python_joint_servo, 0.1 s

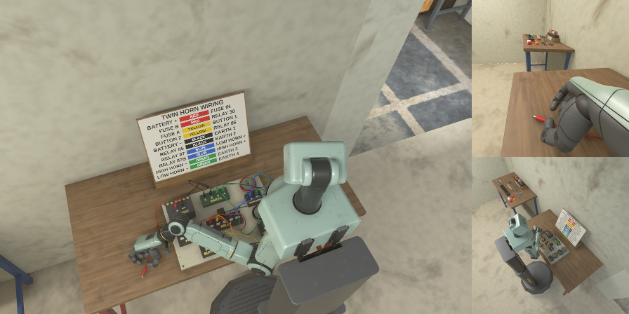R joints -48 0 103 30 -69 -1, 292 454 26, -40 26 -88, 55 84 0, 8, tips 22 37 129, 23 77 131, 8 52 89, -14 49 79. Torso joints 690. Base. Camera -294 327 1574, 51 -22 -83, -35 -93 3
arm.servo_j([-0.844, -0.004, 1.805, 0.524, -1.196, -0.022])
arm.gripper.move(0.008)
arm.move_thumb(0.022, 0.037, 0.129)
arm.move_index(0.023, 0.077, 0.131)
arm.move_middle(0.008, 0.052, 0.089)
arm.move_ring(-0.014, 0.049, 0.079)
torso.move(0.690)
base.move(0.000, 0.000, 0.000)

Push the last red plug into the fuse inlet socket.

arm.servo_j([-0.845, -0.006, 1.800, 0.522, -1.189, -0.023])
arm.gripper.move(0.009)
arm.move_thumb(0.023, 0.036, 0.129)
arm.move_index(0.023, 0.077, 0.132)
